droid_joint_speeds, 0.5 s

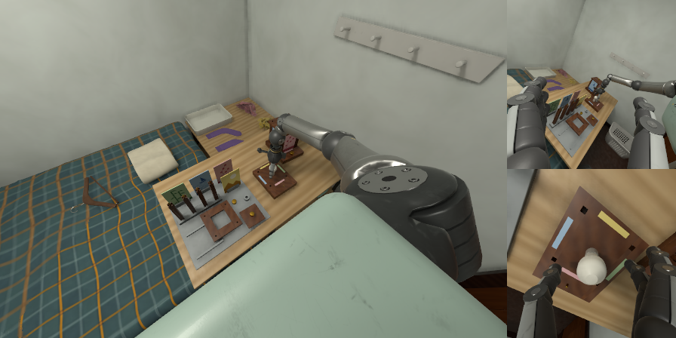R joints 43 46 -50 52 -73 -25 131, 532 -471 95, -1 0 -100, 65 -76 -1, 100, tips 0 -58 150, 23 85 141, 0 60 150, -23 83 143. L joints -9 134 -65 130 77 42 -158, 374 317 579, 51 -85 -9, -78 -51 38, 126, tips 0 76 145, 23 -74 147, 0 -74 147, -23 -74 147. Torso joints 930. Base. Head -35 53. Camera 115 -43 868, 49 -34 -80, -57 -82 0

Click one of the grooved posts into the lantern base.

[0.04, 0.04, -0.09, 0.05, -0.01, 0.06, 0.07, 0.00, 0.000, 0.005, -0.002, 0.000, 0.006, -0.004, 0.000, -0.005, -0.002, 0.000, 0.006, -0.005, 0.00, 0.00, 0.00, 0.00, 0.00, 0.00, 0.00, 0.00, 0.000, 0.000, 0.000, 0.000, 0.000, 0.000, 0.000, 0.000, 0.000, 0.000, 0.000, 0.000, -0.001, 0.000, 0.000, 0.000, 0.00, 0.00]
